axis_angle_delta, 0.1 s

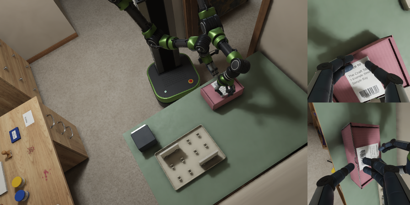R 566 140 971, 60 17 -78, 79 5 61, 18, tips 0 -18 146, 12 17 146, -12 17 146. L 707 148 946, 18 -1 -98, -41 -91 -6, 25, tips 0 22 146, 12 -20 147, -12 -20 147. Base. Camera 1245 -246 2189, -47 -2 -88, 33 92 -19

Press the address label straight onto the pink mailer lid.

right position: -1.1 -0.2 0.4; rotation: -0.04 -0.99 -0.15 2.2; gripper: 1.8; thumb: 0.0 0.0 0.0; index: 0.0 0.0 0.0; middle: 0.0 -0.1 0.0
left position: 0.0 0.1 -0.4; rotation: 0.97 -0.02 0.26 0.4; gripper: 2.4; thumb: 0.0 0.0 0.1; index: 0.0 0.0 0.0; middle: 0.0 0.0 0.0
base: 0.0 0.0 0.0
